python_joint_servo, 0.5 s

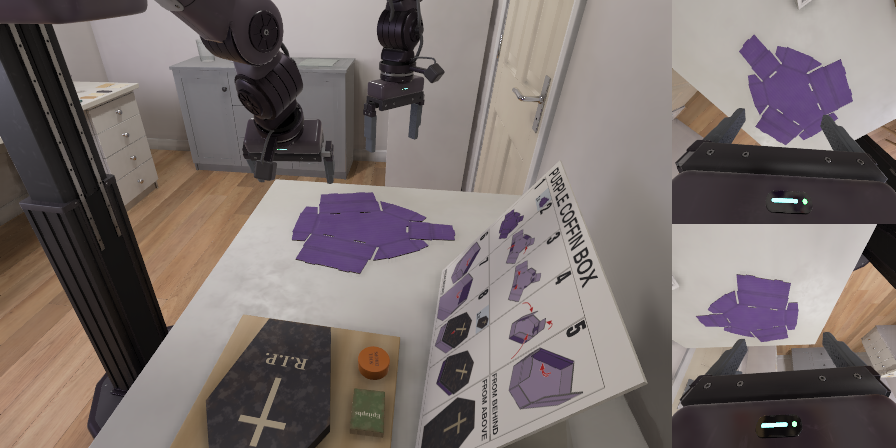R joints 94 36 -130 98 -25 17 57, 454 -61 1028, -6 53 -85, -99 -13 0, 110. L joints 77 15 -92 47 -77 -6 -100, 603 145 1027, 0 0 -100, -67 -75 0, 110. Torso joints 945. Base. Camera 660 -652 1320, -19 82 -54, 98 21 -2
right.servo_j([1.642, 0.622, -2.275, 1.709, -0.443, 0.293, 0.990])
right.gripper.move(0.110)
left.servo_j([1.339, 0.269, -1.601, 0.824, -1.347, -0.102, -1.754])
left.gripper.move(0.110)
torso.move(0.945)
base.move(0.000, 0.000, 0.000)

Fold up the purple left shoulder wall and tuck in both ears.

right.servo_j([1.646, 0.628, -2.276, 1.723, -0.444, 0.283, 0.991])
left.servo_j([1.339, 0.283, -1.597, 0.852, -1.350, -0.109, -1.741])
base.move(0.081, -0.019, 0.198)
